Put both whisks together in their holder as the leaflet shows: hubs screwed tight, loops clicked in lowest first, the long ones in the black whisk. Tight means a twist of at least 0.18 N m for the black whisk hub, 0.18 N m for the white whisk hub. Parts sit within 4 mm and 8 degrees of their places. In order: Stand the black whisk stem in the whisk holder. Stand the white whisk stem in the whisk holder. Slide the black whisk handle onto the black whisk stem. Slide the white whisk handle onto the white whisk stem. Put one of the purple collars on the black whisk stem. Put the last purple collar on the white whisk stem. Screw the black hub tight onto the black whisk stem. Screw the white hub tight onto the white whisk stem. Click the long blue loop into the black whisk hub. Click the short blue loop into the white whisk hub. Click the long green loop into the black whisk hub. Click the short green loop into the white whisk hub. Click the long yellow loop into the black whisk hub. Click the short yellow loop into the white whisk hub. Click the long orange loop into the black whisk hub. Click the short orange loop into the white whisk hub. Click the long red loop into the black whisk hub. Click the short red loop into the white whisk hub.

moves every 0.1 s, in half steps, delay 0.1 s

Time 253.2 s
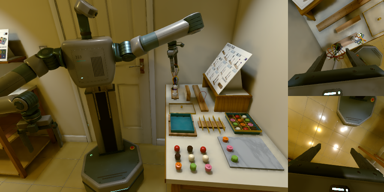C527 R372642401500600500598500519128e290586418 L561609584513599506456511411082e570515503

L490450499
L488412497
L488388493500502500500
L506398474500512502500
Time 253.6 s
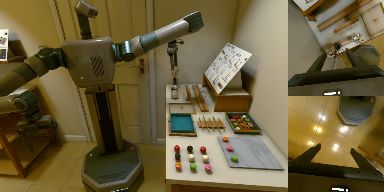C527 R372642401500600500598500519128e290586418 L560602584513599505456510411082e569513502

L525428452500526502500
L545472431498538504500
L552506419498544506480
L556532416498546506500
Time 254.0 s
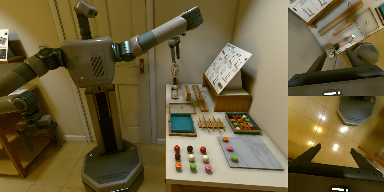C527 R372642401500600500598500519128e290586418 L563588577513599503446510417082e565508492

L556542416500548506500
L556548416500548504500
L556552414500548504500e474500442
L556556414500548504500
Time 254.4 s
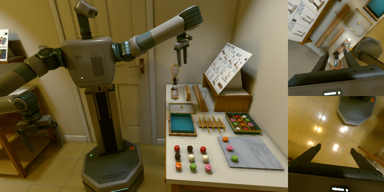C527 R372642401500600500598500519128e290586418 L573594562509600500424507435062e560508481

L556558414500548504500
L556558416500546504500
L556556414500546504500
L556556416502546504500
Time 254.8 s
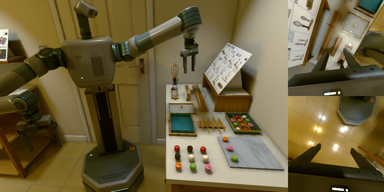C527 R372642401500600500598500519128e290586418 L584605547506600498409504460062e557509472

L556558416502548504500
L556560416502548502500
L554562417502546502500e492528469
L551574423502542502500
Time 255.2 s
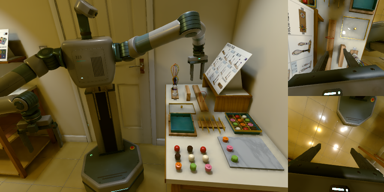C527 R372642401500600500598500519128e290586418 L594615532502600498401502487062e555514465

L545586433502538502500
L529592456500526500500
L513588479
L502572496
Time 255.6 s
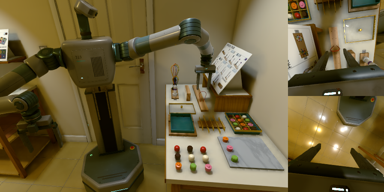C527 R372642401500600500598500519128e290586418 L602630519500600500401500511062e556522462

L498556502
L498532502
hold
hold
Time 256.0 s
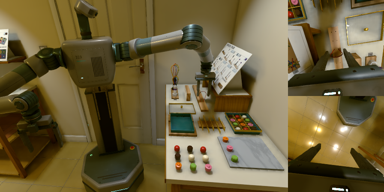C527 R372642401500600500598500519128e290586418 L602641519500600499401500512062e559528463

hold
L496500506
L495500510500500500460
L497500510500500500460
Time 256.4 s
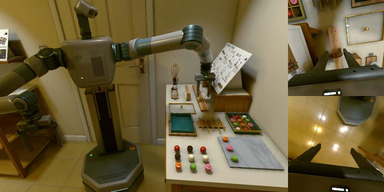C527 R372642401500600500598500519128e290586418 L602642519500600499401500512062e559528463

L497498508500500500460
L498498504500500500490
L498498504502500500490
L498498502502500500490e498498498
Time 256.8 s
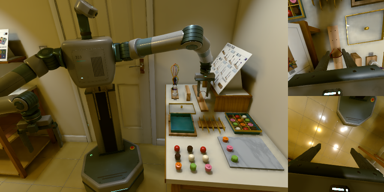C527 R372642401500600500598500519128e290586418 L602642520500600499401500512052e559529464

hold
L498498502500500500500
hold
hold
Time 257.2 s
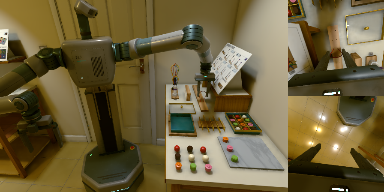C527 R372642401500600500598500519128e290586418 L602642520500600500401500512052e559528464

hold
hold
L498476504
L498448504
L498408504
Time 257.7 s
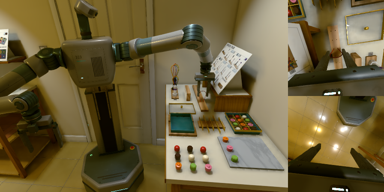C527 R373642401500600500598500519128e290586418 L602641520500600500401500512052e559528464

L496384502500498500500
L483380511500488500500e467442484
L470390522500478500500e469444488
L456412535500466500500
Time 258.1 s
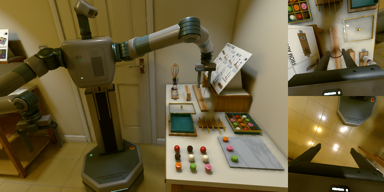C527 R372642401500600500598500519128e290586418 L601622521501600500400501508052e555519461

L447432541502458502500
L443448544502454502500
L443456544502454502500
L443460544502454500500
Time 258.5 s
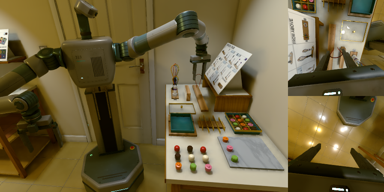C527 R372642401500600500598500519128e290586418 L593610528500600501401500484052e551513460

L443460544502454502500
L441460544502454502500
L441460544502454502500
L441460544502454502500e498490502
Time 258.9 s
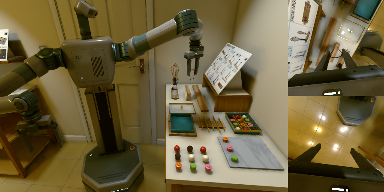C527 R372642401500600500598500519128e290586418 L583603535500600501410500457052e550511461

L443462544502454502500e502492506
L443464544502454502500e505496510
L441470544502454502500e509504511
L441476544502454502500e511504513
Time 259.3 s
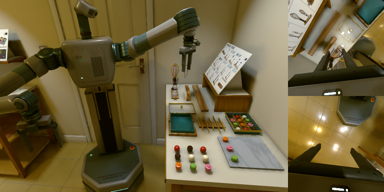C527 R372642401500600500598500519128e290586418 L573597542498600502425500434052e551510462

L441482544502454502500
L441486544502454504500
L443492542502454504500
L451496537502460502500
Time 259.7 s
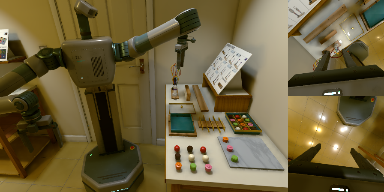C527 R372642401500600500598500519128e290586418 L563594550497600502447500415052e554510466

L464500528500470502500
L477500518
L489500509500492502500
L496498504
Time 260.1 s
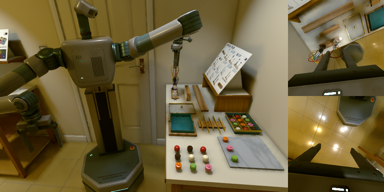C527 R372642401500600500598500519128e290586418 L557594554495600502461500408052e557512470

hold
L498498502
L498502502
L500524504
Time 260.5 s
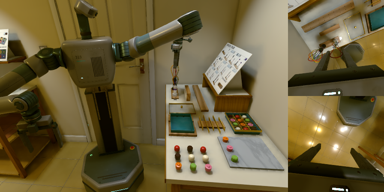C527 R372642401500600500598500519128e290586418 L557594554495600502462500407052e557513470

L500552502502502502500
L502586502502502506500
L502602500502502506500
L502592502502500504500
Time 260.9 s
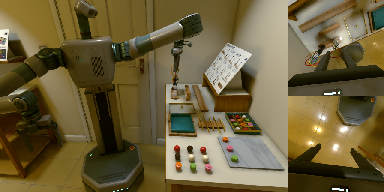C527 R372642401500600500598500519128e290586418 L557604554492600503462500408052e559516471

L500566502
L498534502
hold
hold
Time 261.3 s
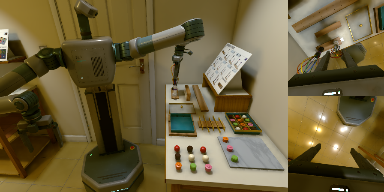C527 R372642401500600500598500519128e290586418 L558615554491600504462500408052e562521472

hold
hold
L500502502
L500508502
L498514502
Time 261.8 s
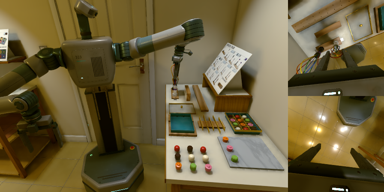C527 R372642401500600500598500519128e290586418 L558616554491600504462500408052e562521472

L498516502
L498512500
hold
hold
